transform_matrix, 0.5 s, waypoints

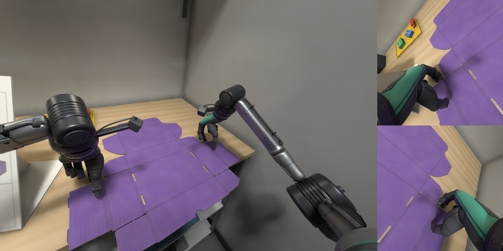R 563 -343 24, -25 -13 -96, 96 12 -26, 51, tips 15 14 124, 23 79 126, 6 80 125, -10 40 66, -21 39 59. L 501 39 23, -27 3 -96, -95 -18 26, 51, tips 15 -14 124, 23 -79 125, 7 -80 125, -10 -40 66, -21 -39 59. Base. Head -26 17. Camera 210 -41 367, 74 -42 -52, -42 -90 12
right matrix: -0.146 0.958 -0.248 0.563 0.985 0.117 -0.128 -0.343 -0.094 -0.263 -0.960 0.024; gripper: 0.051; thumb: 0.015 0.014 0.124; index: 0.023 0.079 0.126; middle: 0.006 0.080 0.125; ring: -0.010 0.040 0.066; little: -0.021 0.039 0.059
left matrix: 0.168 -0.948 -0.272 0.501 -0.983 -0.183 0.030 0.039 -0.078 0.262 -0.962 0.023; gripper: 0.051; thumb: 0.015 -0.014 0.124; index: 0.023 -0.079 0.125; middle: 0.007 -0.080 0.125; ring: -0.010 -0.040 0.066; little: -0.021 -0.039 0.059
base: 0.000 0.000 0.000
head: -0.454 0.299

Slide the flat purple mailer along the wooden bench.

right matrix: -0.163 0.954 -0.252 0.557 0.983 0.134 -0.130 -0.312 -0.090 -0.268 -0.959 0.022; gripper: 0.053; thumb: 0.015 0.013 0.124; index: 0.024 0.082 0.126; middle: 0.007 0.080 0.125; ring: -0.010 0.040 0.065
left matrix: 0.182 -0.941 -0.285 0.487 -0.980 -0.199 0.031 0.070 -0.086 0.273 -0.958 0.021; gripper: 0.052; thumb: 0.015 -0.013 0.124; index: 0.023 -0.081 0.125; middle: 0.007 -0.081 0.125
